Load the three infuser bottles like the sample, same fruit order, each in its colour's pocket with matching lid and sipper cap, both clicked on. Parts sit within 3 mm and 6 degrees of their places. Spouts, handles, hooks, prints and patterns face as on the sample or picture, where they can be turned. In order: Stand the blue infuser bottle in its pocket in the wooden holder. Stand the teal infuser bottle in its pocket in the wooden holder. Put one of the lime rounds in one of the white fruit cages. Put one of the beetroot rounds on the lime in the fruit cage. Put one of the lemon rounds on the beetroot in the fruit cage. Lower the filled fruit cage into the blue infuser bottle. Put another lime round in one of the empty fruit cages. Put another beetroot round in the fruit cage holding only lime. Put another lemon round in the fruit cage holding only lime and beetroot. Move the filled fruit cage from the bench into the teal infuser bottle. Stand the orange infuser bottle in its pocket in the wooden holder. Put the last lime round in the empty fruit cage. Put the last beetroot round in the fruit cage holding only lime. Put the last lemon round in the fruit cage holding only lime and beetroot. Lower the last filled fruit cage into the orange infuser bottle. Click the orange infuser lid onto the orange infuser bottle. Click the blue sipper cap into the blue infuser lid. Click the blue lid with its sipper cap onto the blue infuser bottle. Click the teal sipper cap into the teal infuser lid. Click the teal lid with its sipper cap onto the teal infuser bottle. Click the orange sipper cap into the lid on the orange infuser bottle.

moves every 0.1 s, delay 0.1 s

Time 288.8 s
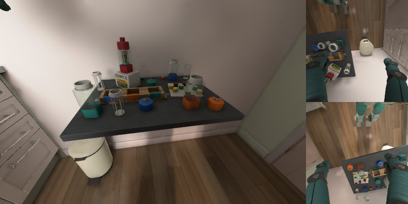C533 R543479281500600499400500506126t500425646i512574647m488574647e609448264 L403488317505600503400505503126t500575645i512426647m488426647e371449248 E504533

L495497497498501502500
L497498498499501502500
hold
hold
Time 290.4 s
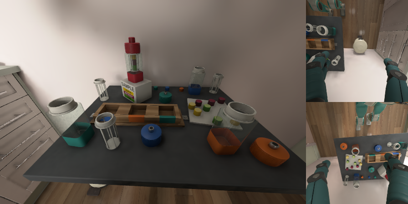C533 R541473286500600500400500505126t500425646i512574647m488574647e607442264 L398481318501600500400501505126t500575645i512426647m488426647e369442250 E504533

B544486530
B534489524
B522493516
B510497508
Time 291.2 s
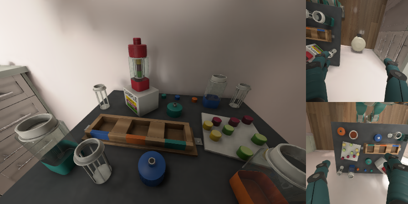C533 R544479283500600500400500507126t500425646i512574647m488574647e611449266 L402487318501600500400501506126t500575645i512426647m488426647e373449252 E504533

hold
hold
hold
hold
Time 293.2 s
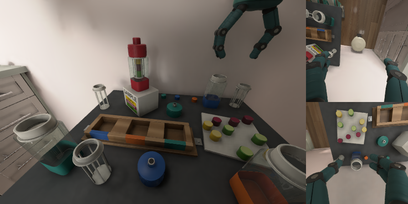C533 R562510328500600499402500519064t500457646i512537647m488537647e608459270 L403485316500600500400500506126t500575645i512426647m488426647e374446250 E504533

R510528534501503500500t500507499i500491499m500491499
R507524524501502500500t500504500i500499500m500499500
R504517514t500511499i500494499m500494499
R502511506t500501500i500504500m500504500
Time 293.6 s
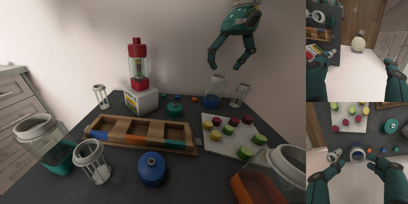C533 R566521341500600499403500523053t500463646i512533647m488533647e600465275 L403485316501600500400501506126t500575645i512426647m488426647e374446249 E504533

R500506501
hold
R500500500
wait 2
R498503499
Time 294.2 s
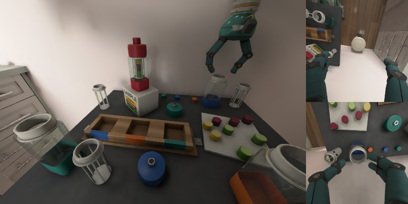C533 R566524342500600500403500523055t500463645i512536646m488536646e599467275 L403485316501600500400501506126t500575645i512426647m488426647e374446250 E504533

R498506498
R498510498
R499512499
R500511499e500502500
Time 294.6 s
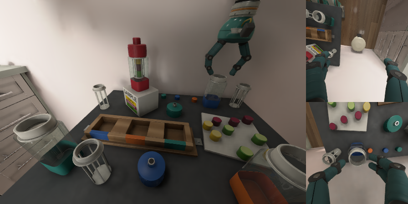C533 R566526341500600500403500523056t500463645i512536646m488536646e599468275 L403485316501600500400501506126t500575645i512426647m488426647e374446250 E504533

R500507500
hold
hold
hold
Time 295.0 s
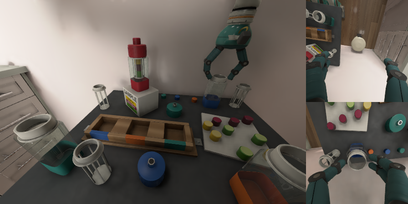C533 R565529341500600500403500523056t500463645i512536646m488536646e599469275 L403485316501600500400501506126t500575645i512426647m488426647e374446249 E504533

hold
R500500500t500505500i500495500m500495500
R500501500
Rt500505500
Rt500505500i500495500m500495500
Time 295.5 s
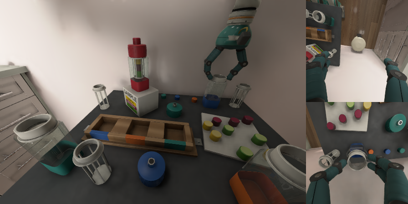C533 R565530341500600500403500523048t500467645i512532646m488532646e599469275 L403485316501600500400501506126t500575645i512426647m488426647e374446250 E504533

Rt500505500i500495500m500495500
Rt500505500i500495500m500495500
Rt500501500i500499500m500499500
Rt500510497i500494498m500494498
R500499500t500519494i500487497m500487497
R499494499t500525491i500482495m500482495
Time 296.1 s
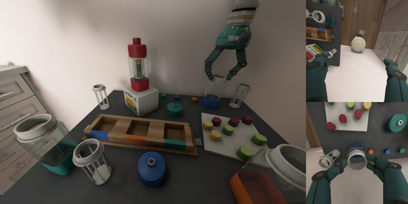C533 R565530341500600500403500523042t500470646i512529647m488529647e599469275 L403485316501600500400501506126t500575645i512426647m488426647e374446250 E504533

R498487498
R492477494i500481495m500481495
R484470488
R472473481500499500500
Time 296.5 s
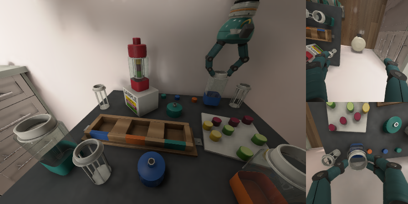C533 R564524340500600500403500523039t500472645i512528646m488528646e600467275 L403485316501600500400501506126t500575645i512426647m488426647e374446249 E504533

R462482475t500523492
R456492472499499500500e492494504
R453496473
R452499474500499500500
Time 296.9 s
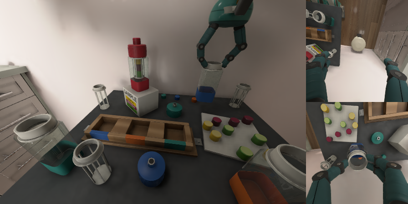C533 R549516330500600500402500522039t500472645i512528646m488528646e599463275 L403485316501600500400501506126t500575645i512426647m488426647e374446250 E504533

R452499475500499500500
R451499477
R450499478499498501500
R450499480
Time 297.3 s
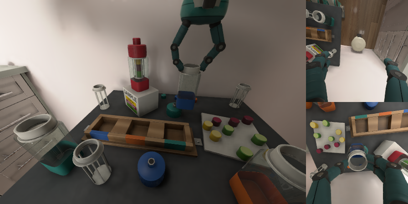C533 R525517320501600500402501521039t500472645i512528646m488528646e587465280 L401486318501600500400501507126t500575645i512426647m488426647e371448252 E504533

R449498482e463496510
R448499484500499500500
R448499485
R448499487500499501500
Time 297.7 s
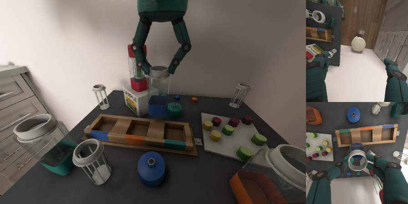C533 R505515311501600500402501519039t500472645i512528646m488528646e573462284 L403485316500600500400500506126t500575645i512426647m488426647e374446249 E504533

R447499489500499501500
R448500491500499500500
R450501492500498500500
R460503494
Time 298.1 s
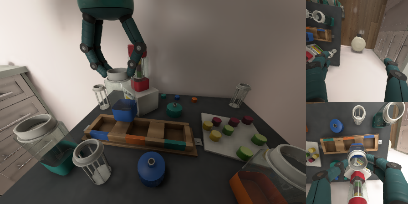C533 R482515306501600499401501517039t500472645i512528646m488528646e552462284 L403485316500600500400500506126t500575645i512426647m488426647e374446249 E504533

R472505496
R485507499
R495507500
R500505500
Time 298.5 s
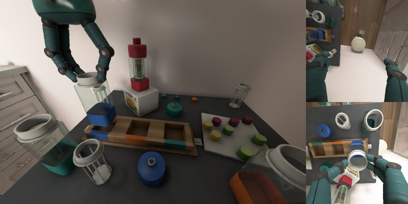C533 R469517305501600499401501516039t500472645i512528646m488528646e539463282 L403485316501600500400501506126t500575645i512426647m488426647e374446250 E504533

Re502497501
R501500500501500500500
hold
hold
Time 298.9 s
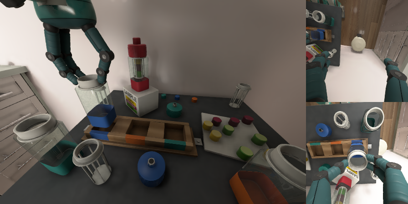C533 R469518305500600500401500516039t500472645i512528646m488528646e539463282 L403485316501600500400501506126t500575645i512426647m488426647e374446250 E504533

hold
hold
R499502501500499500500
R499505502500498500500
R499508501
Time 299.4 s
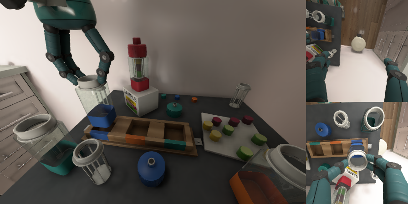C533 R469519305500600500401500515039t500472645i512528646m488528646e539463282 L403485316501600500400501506126t500575645i512426647m488426647e374446250 E504533

R499509500
R500508500
R500506500
R500503500
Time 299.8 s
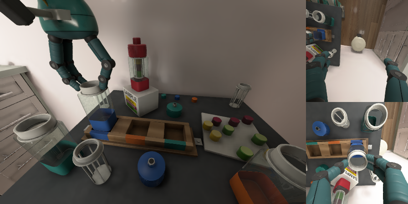C533 R468522305500600500401500514039t500472645i512528646m488528646e539465282 L403485316501600500400501506126t500575645i512426647m488426647e374446250 E504533

R500501500
hold
hold
R501504500
R501509500500500501500
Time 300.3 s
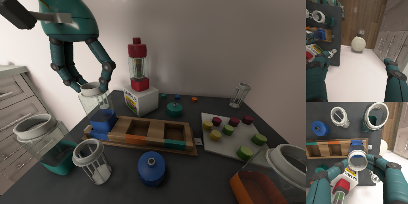C533 R468523305500600500401500514039t500472645i512528646m488528646e539466282 L403485316501600500400501506126t500575645i512426647m488426647e374446250 E504533

R502510500499500502500
R502508500t500517495i500485496m500485496
Rt500506499i500495499m500495499
Rt500499500i500501500m500501500
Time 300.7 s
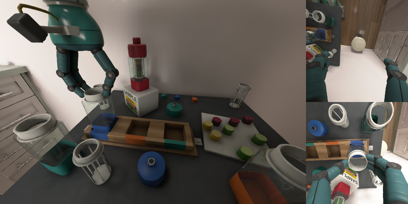C533 R469527305499600499401499514039t500472645i512528646m488528646e540468282 L403485316501600500400501506126t500575645i512426647m488426647e374446249 E504533

Rt500498500i500502500m500502500
Rt500497500i500503500m500503500
Rt500497500i500504500m500504500
Rt500494500i500506500m500505500
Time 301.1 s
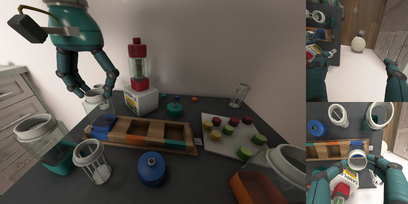C533 R469527305499600499401499514045t500469645i512531646m488531646e540468282 L403485316501600500400501506126t500575645i512426647m488426647e374446250 E504533

Rt500495500i500504500
hold
R500497500
R500492500
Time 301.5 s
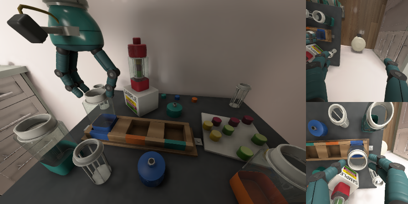C533 R469527305499600499401499514054t500464645i512535646m488535646e540468282 L403485316501600500400501506126t500575645i512426647m488426647e374446250 E504533

R498484498
R495475493500502500500
R487474483500504500500
R479483470500506499500
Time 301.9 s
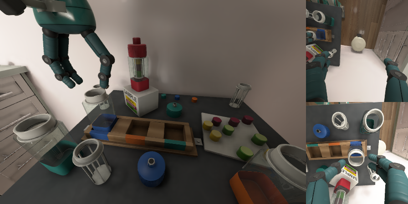C533 R467518303498600499401499516055t500464645i512535646m488535646e540465282 L403485316501600500400501506126t500575645i512426647m488426647e374446249 E504533

R473494462500506499500e477493493
R472503461500506499500e476497491
R477509467500506499500
R483511477500504500500
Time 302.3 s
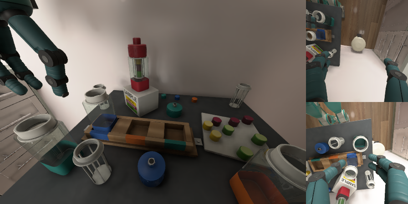C533 R456517287500600500403500525055t500464645i512535646m488535646e531462279 L403485316501600500400501506126t500575645i512426647m488426647e374446250 E504533

R490512486500502500500
R496510495
R499507499
hold
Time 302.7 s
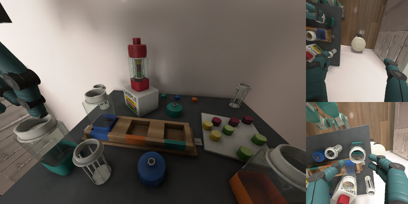C533 R452521282501600500404501528055t500464645i512535646m488535646e526464277 L403485316501600500400501506126t500575645i512426647m488426647e374446250 E504533

hold
hold
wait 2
R500504500
R500509499
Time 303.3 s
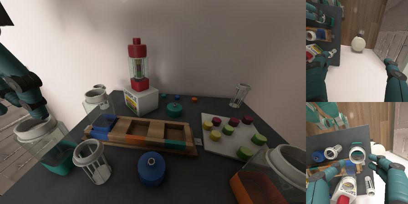C533 R452522282500600500404500528055t500464645i512535646m488535646e526465277 L403485316501600500400501506126t500575645i512426647m488426647e374446249 E504533

R500514499
R500515500
R500512500
R500508500
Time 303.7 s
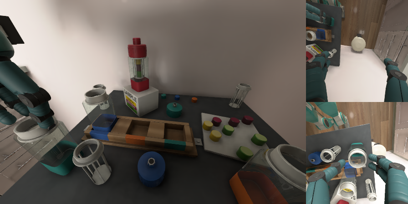C533 R453528282501600500404501528055t500464645i512535646m488535646e526468277 L403485316501600500400501506126t500575645i512426647m488426647e374446250 E504533

R500504500
hold
hold
R500501499t500504500i500496500m500496500
Rt500505500i500495500m500495500
